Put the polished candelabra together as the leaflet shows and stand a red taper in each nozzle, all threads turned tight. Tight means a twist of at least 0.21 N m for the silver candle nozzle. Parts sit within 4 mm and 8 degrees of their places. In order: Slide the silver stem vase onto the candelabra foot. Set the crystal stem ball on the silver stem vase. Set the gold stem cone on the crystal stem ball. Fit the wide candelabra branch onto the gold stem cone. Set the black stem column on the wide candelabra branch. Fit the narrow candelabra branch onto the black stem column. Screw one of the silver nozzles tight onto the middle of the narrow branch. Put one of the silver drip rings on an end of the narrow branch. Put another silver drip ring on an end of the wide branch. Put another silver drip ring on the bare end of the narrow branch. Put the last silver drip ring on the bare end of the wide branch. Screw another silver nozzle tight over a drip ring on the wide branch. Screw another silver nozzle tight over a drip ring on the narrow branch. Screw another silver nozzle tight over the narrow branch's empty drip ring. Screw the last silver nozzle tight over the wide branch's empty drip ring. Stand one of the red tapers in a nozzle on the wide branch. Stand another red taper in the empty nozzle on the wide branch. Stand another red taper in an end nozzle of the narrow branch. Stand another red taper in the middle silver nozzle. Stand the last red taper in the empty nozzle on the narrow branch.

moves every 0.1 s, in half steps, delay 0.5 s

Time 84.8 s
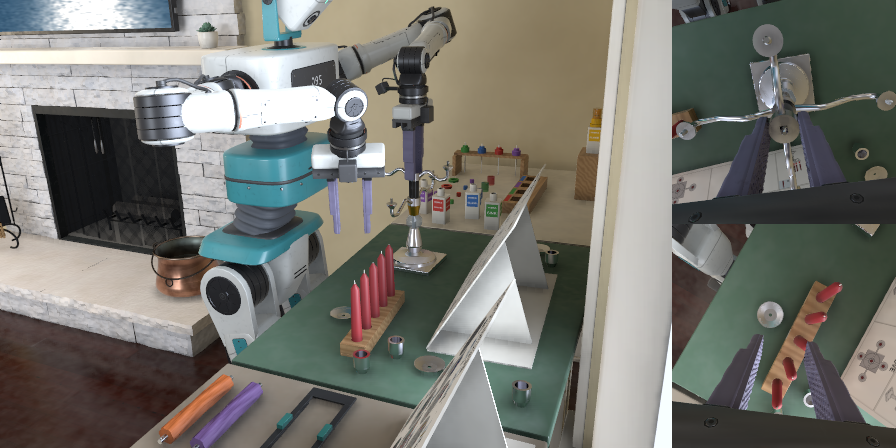C519 R504610546501597526600500495046e434543497 L540607624500600500548500588031e563526694

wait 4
R501514478497492499506 L503478501
R502528453493482499500 L506454504500498500500
R503540428489474501500 L523442516500488500500e484476532
R507546411487470500500 L545442530500476500500e481480549
R506552404486468498500 L564446543500468500500e480490560
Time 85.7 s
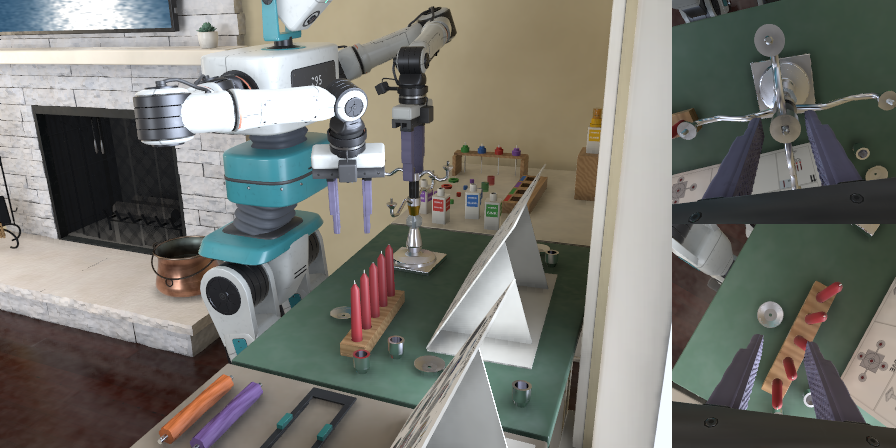C519 R504610546501597526600500495046e434543497 L540607624500600500548500588046e563526694

R506556404485466496500 L575452551500464500500
R504564410485464496500 L579458556500462500500
R505572420486464493500 L580464557502462499500
R505582436486466493500 L580466557502464499500
R504588452486468493500 L581470559502464499500e483502535
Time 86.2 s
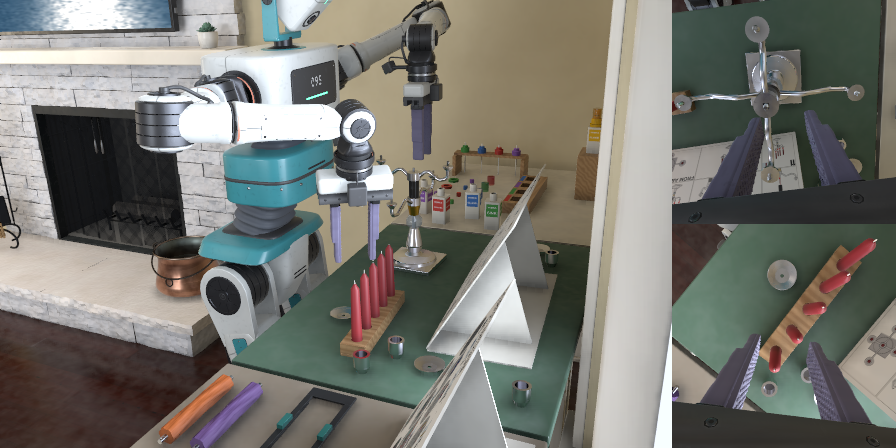C519 R505620528497598518599500517052e434546497 L547594628500600500537500593046e560522701

R505574473490476494500 L582472561502464499500
R501552488494486496500 L580474562502464499500
R503528496496494497500 L581478564502464499500
L582478565501462497500
R500500500 L581480564501462497500
